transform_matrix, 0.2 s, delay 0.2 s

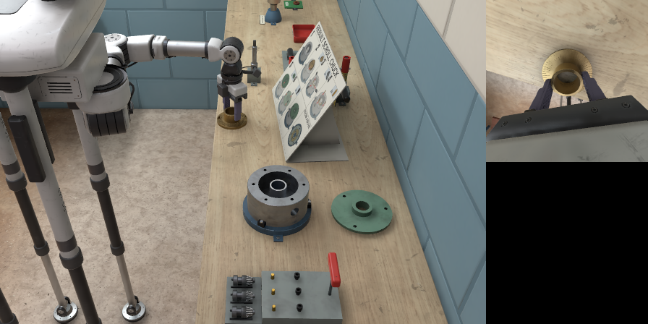R 540 345 36, -1 0 -100, 57 -82 -1, 56. Base. Camera 610 -1055 957, -2 78 -63, 100 2 0
matrix: 0.820 0.572 -0.010 0.540 0.573 -0.820 0.002 0.345 -0.007 -0.008 -1.000 0.036; gripper: 0.056
base: 0.000 0.000 0.000

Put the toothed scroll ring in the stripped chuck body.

matrix: 0.820 0.572 -0.009 0.540 0.572 -0.820 0.003 0.344 -0.006 -0.007 -1.000 0.048; gripper: 0.040
